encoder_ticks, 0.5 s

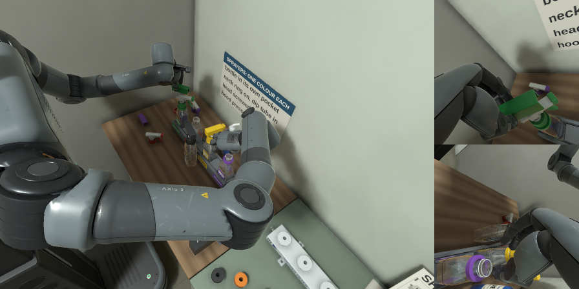R joints 67 49 -77 82 129 -59 -115, 570 -68 212, 27 31 -91, -70 71 4, 36, tips 17 20 124, 26 73 125, 6 73 125, -15 73 121. L joints 19 32 -23 109 2 -101 73, 571 286 273, 0 0 -100, -69 -72 0, 19, tips 16 -29 123, 25 -62 125, 6 -67 124, -14 -58 121. Torso joints 787. Base. Camera 172 -465 907, 43 48 -77, 81 -58 9
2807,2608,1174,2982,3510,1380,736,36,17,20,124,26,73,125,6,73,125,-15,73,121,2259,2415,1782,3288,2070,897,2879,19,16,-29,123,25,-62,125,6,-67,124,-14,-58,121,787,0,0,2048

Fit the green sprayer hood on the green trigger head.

2807,2607,1174,2979,3511,1378,734,36,17,20,124,26,72,125,6,73,124,-15,72,121,2255,2407,1767,3260,2059,927,2891,4,23,-64,108,23,-39,115,6,-54,119,-14,-58,121,787,0,0,2048
